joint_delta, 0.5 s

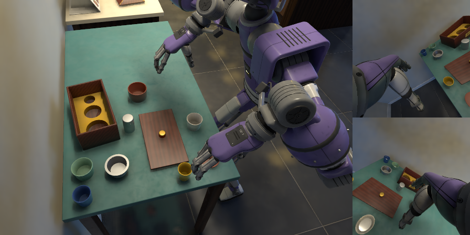R joints 140 19 -86 134 -100 99 -66, 355 18 275, 0 0 -100, 100 0 0, 96, tips 15 -12 123, 21 106 124, 4 106 125, -13 107 122. L joints 16 70 53 127 82 -101 21, 362 406 295, 0 0 -100, -100 0 0, 96, tips 15 12 123, 21 -106 124, 4 -106 125, -13 -107 122. Torso joints 427. Base. Camera 564 653 820, -21 -60 -77, -96 28 4

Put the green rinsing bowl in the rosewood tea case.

R501498501500501501502500 L500499502500500498499500 B564430537
